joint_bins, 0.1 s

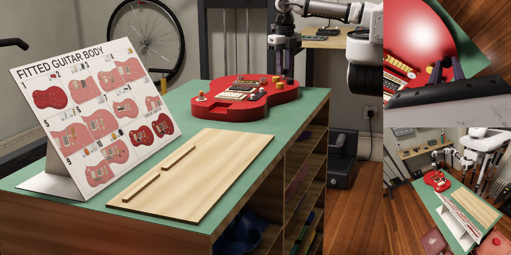R joints 99 102 -77 106 -74 99 43, 571 -326 958, 0 0 -100, -56 -83 0, 24. Torso joints 552. Base. Camera 70 1304 1335, 45 -83 -32, -89 -46 -5

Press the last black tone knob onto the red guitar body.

128 128 127 127 127 128 128 34 128 128 128 128
